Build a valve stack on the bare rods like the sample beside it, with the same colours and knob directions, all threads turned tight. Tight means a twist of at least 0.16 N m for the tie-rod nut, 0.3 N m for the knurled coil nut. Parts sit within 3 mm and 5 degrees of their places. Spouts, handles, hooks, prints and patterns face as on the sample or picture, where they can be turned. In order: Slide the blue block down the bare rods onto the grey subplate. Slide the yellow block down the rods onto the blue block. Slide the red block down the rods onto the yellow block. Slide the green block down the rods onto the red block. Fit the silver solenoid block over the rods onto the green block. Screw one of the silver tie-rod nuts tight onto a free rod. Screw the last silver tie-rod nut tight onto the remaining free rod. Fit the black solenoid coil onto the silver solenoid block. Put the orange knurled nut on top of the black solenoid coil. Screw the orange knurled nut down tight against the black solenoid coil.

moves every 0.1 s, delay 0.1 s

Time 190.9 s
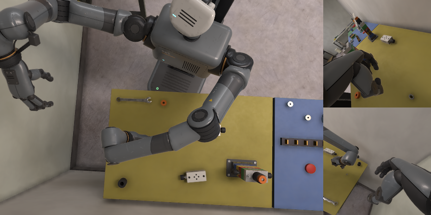C585 R413662275517598499494500400061t517508624i527585625m506586624r487540566e405685356 L478748227501600500403501523012t517473608i526434609m506456575r487460566e534674249

L482520495499519501500
L483521496500519500500
L485522496500518500500
L487524497499518501500
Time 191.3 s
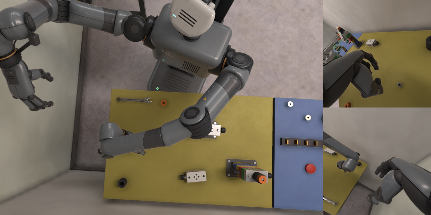C585 R413662275517598499494500400061t517508624i527585625m506586624r487540566e405685356 L470757225501600500413500550012t517473608i526434609m506456575r487460566e529679252

L489525497499519501500
L492525497500519501500
L495523498500516500500
L497519499500513500500
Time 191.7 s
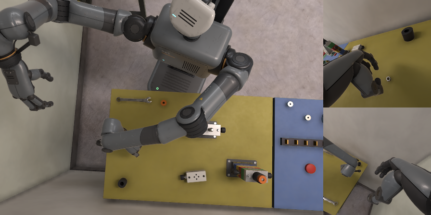C585 R413662275518598498494500400061t517508624i527585625m506586624r487540566e405685356 L465768224500600500431500572012t517473608i526434609m506456575r487460566e527683252

L498513500500510501500
L499508500500506501500
L500504500
hold
